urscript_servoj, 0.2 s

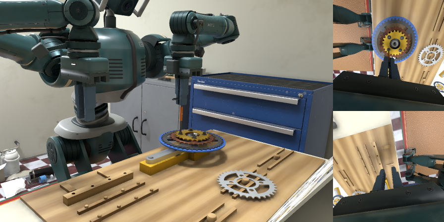R joints 141 72 -125 121 -71 94 136, 354 -317 168, 0 0 -100, -100 1 0, 19. L joints 111 10 -93 95 110 -90 -16, 389 -32 167, 1 2 -100, 98 -18 1, 4. Torso joints 322. Base. Camera 875 -647 321, -64 73 -23, 75 67 4
servoj([2.4527, 1.2493, -2.1858, 2.1160, -1.2360, 1.6378, 2.3735]) # right
rq_move(212) # right
servoj([1.9322, 0.1682, -1.6284, 1.6549, 1.9157, -1.5650, -0.2786]) # left
rq_move(246) # left
set_torso([0.322])
set_base([0.000, 0.000, 0.0000])

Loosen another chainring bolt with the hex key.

servoj([1.9730, 0.1623, -1.6803, 1.6375, 1.9761, -1.5277, 0.2124]) # left
rq_move(254) # left
set_base([0.000, 0.000, 0.0001])
